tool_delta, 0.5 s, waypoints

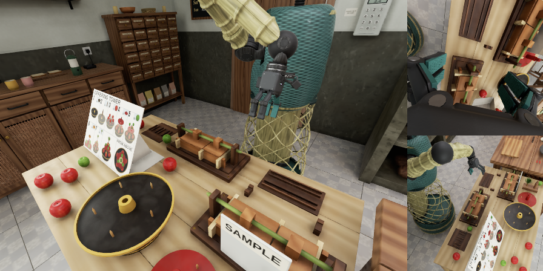R 193 308 586, -22 94 -27, -60 -35 -72, 112. Base. Camera 540, -3 54 84, 100 5 0

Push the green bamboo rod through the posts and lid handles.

done
